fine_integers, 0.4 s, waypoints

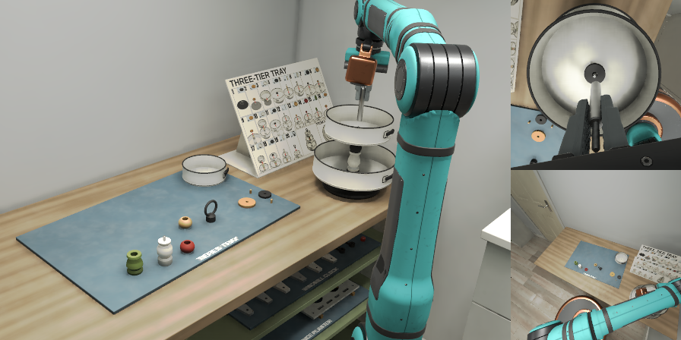R 623 1 1027, 0 0 -100, -26 -97 0, 13. Camera -835 310 1497, 90 -2 -43, 0 -100 4
62301,130,102749,31138,-4142,-75,1295

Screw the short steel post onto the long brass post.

63021,-49,100480,31099,-4161,-35,0
